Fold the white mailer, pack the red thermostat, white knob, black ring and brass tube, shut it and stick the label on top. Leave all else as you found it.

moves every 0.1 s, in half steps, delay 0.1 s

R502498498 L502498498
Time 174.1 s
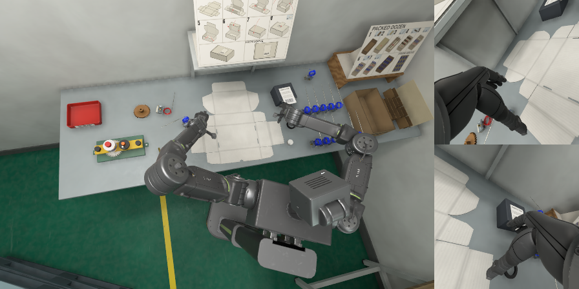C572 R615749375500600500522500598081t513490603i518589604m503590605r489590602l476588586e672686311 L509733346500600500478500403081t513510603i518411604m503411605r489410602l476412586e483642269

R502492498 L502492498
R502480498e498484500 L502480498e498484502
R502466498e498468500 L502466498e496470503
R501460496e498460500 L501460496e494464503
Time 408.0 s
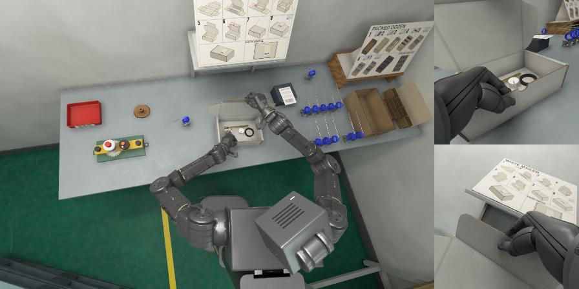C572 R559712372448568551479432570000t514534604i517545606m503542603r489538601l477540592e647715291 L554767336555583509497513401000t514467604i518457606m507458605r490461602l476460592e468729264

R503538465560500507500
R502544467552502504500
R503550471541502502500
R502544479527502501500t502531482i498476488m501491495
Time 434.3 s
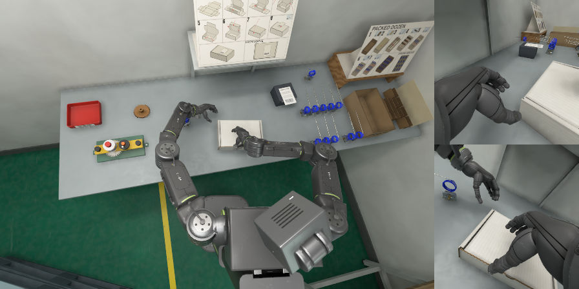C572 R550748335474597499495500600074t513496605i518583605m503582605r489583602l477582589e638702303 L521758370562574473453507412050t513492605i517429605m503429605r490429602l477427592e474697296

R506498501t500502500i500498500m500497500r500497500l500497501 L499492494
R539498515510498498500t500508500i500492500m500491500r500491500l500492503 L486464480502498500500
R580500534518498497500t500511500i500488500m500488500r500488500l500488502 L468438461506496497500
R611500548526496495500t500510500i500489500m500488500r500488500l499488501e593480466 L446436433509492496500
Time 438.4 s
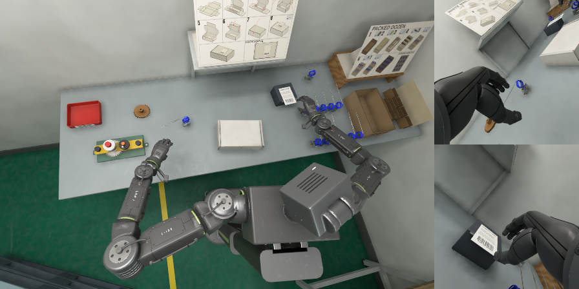C572 R645750392482581556477442578034t513516605i518562606m504563605r489563602l477565592e691699286 L467734311512593535469537412050t513492605i517429605m503429605r490429602l477427592e455665210

hold
hold
hold
hold
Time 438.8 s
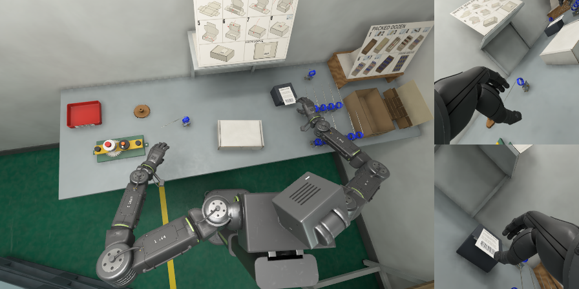C572 R642748389483581556476441577034t513516605i518562606m504563605r489563602l477565592e690699287 L465734309513593535469538413050t513492605i517429605m503429605r490429602l477427592e454665210

hold
hold
hold
hold
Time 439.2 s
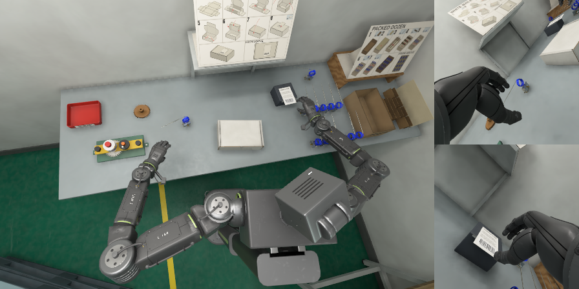C572 R643748390483581556476441577034t513516605i518562606m504563605r489563602l477565592e690699286 L465734309513593535469538413050t513492605i517429605m503429605r490429602l477427592e454665210

hold
hold
R498514511507500503500
R494530522513500504500
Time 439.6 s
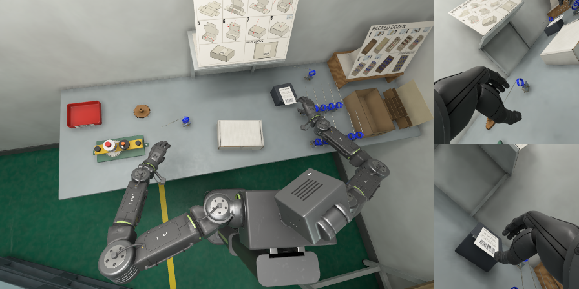C572 R643748390483581556476441577034t513516605i518562606m504563605r489563602l477565592e690700287 L465734309513593535469537413050t513492605i517429605m503429605r490429602l477427592e454665211

R490542531517500505500
R493550536517500505500
R493556538
R497558535
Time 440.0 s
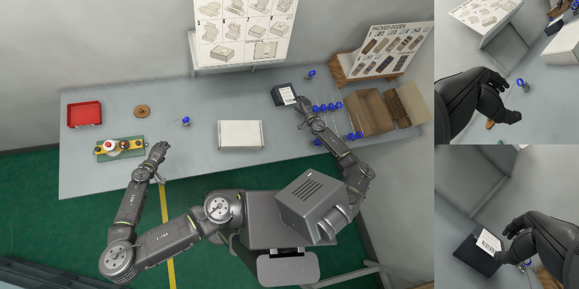C572 R640754396480575563477434571034t513516605i518562606m504563605r489563602l477565592e679718285 L465734309513593535469538413050t513492605i517429605m503429605r490429602l477427592e454665210

R498544523
R498526511
R496512513500502500500
R494506522
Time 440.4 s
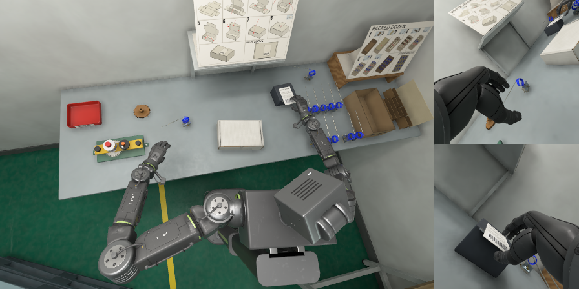C572 R640761400480574564478433571034t513516605i518562606m504563605r489563602l477565592e669727286 L465734309513593535469538413050t513492605i517429605m503429605r490429602l477427592e454665210

R491502530
R490498532
R493486526
R495478515
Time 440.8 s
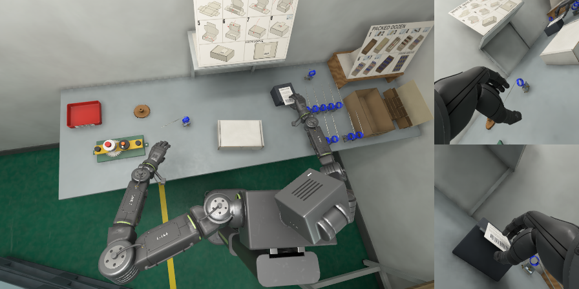C572 R639762405480574564478433571034t513516605i518562606m504563605r489563602l477565592e664728290 L465734309513593535469538413050t513492605i517429605m503429605r490429602l477427592e454665210

hold
R502488500
R502494498
hold
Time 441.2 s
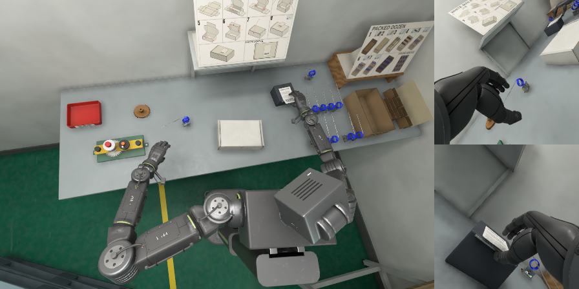C572 R638759407480574564478433571034t513516605i518562606m504563605r489563602l477565592e666725292 L465734309513593535469538413050t513492605i517429605m503429605r490429602l477427592e454665210

hold
hold
hold
hold
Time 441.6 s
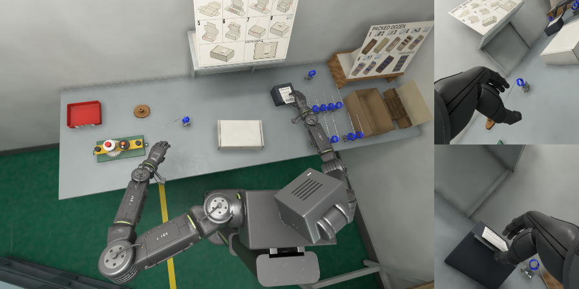C572 R638759407480574564478433571034t513516605i518562606m504563605r489563602l477565592e666725292 L465734309513593535469538413050t513492605i517429605m503429605r490429602l477427592e454665210

R502500498
hold
hold
hold
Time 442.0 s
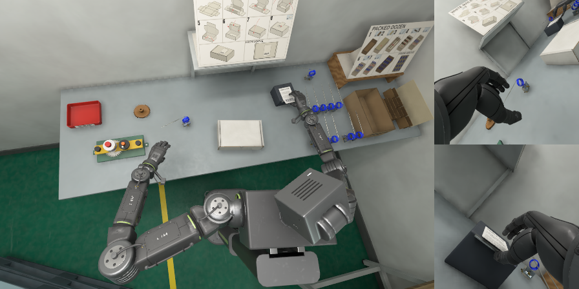C572 R638759407480574564478433571034t513516605i518562606m504563605r489563602l477565592e666725292 L465734309513593535469538413050t513492605i517429605m503429605r490429602l477427592e454665210

Rt500504500i500496500m500497500r500497500l500498500
Rt500506500i500494500m500495500r500495500l500496500
Rt500506500i500494500m500495500r500495500l500496500
Rt500506500i500494500m500495500r500495500l500496500
Rt500505500i500494500m500495500r500495500l500496500
